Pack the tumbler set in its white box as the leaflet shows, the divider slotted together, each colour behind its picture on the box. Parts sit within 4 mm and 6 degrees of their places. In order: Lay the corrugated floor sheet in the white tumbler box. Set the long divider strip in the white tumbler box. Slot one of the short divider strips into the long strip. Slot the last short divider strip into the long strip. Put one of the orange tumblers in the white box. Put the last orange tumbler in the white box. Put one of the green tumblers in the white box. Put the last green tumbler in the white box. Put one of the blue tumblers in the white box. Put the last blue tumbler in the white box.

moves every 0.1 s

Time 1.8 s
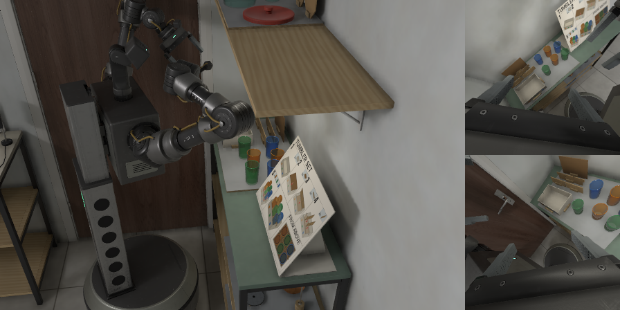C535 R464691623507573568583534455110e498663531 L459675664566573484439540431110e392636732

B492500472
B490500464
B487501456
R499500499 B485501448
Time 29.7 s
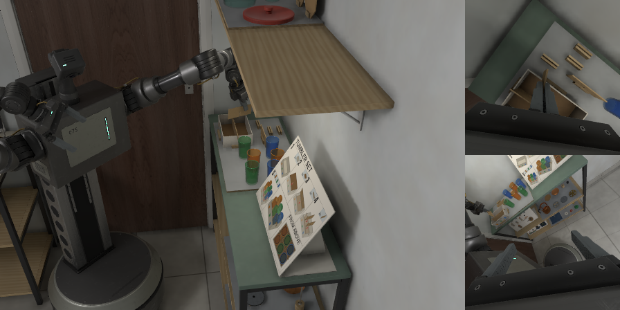C535 R375691553565573522494534406110e306663483 L513756713527594519553502415002e474669646

L488501488498527501500
L489501491499520501500
L492501494499514501500
L495502495499510500500
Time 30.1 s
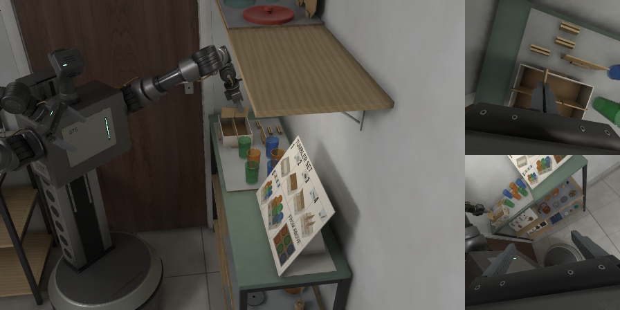C535 R375691553565573522494534406110e306663483 L508756708530595507520501402002e474667649

L497504497499506500500
L499504499500503500500
L500503500
hold
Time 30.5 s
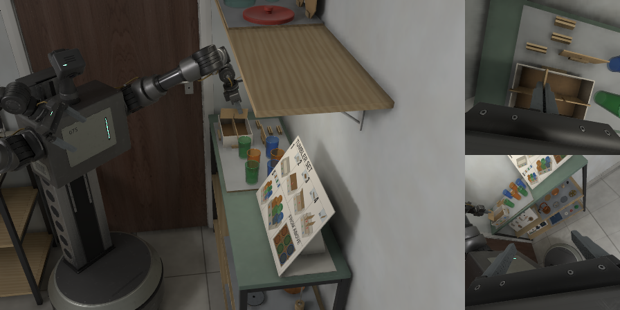C535 R375691553565573522494534406110e306663483 L507758708530595504514500401002e474668650

hold
L499500500
hold
hold
L500501499
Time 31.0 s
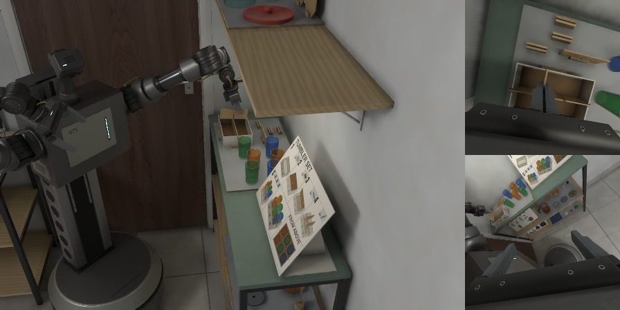C535 R375691553565573522494534406110e306663483 L507758708530595504514500401002e474668650

L500503499
L500505499
L500506500
L501505501
